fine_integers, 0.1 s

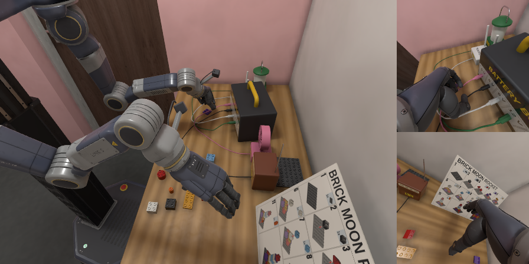R 600 -56 236, 0 0 -100, 100 0 0, 96, tips 15 -12 123, 21 106 124, 4 106 125, -13 107 122, -28 104 102. L 462 432 77, 45 1 -89, 34 -93 16, 9, tips 18 -30 106, 18 -64 108, 6 -44 74, -10 -41 66, -21 -39 59. Base. Camera 689 -281 693, -28 64 -72, 94 34 -7
60010,-5612,23645,22213,22208,-58,9600,1495,-1202,12307,2111,10563,12425,395,10632,12533,-1254,10667,12163,-2813,10436,10223,46175,43241,7743,29268,5742,7028,894,1778,-2989,10630,1791,-6400,10778,643,-4367,7431,-982,-4067,6564,-2131,-3932,5917,0,0,0

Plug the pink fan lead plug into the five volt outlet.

60023,-5628,23639,22217,22211,-48,9600,1492,-1200,12307,2112,10562,12425,393,10631,12533,-1256,10666,12164,-2813,10435,10224,44680,39927,8391,30454,5056,7825,933,1780,-2958,10620,1774,-6430,10771,641,-4381,7437,-986,-4083,6522,-2107,-3925,5921,5,0,-1
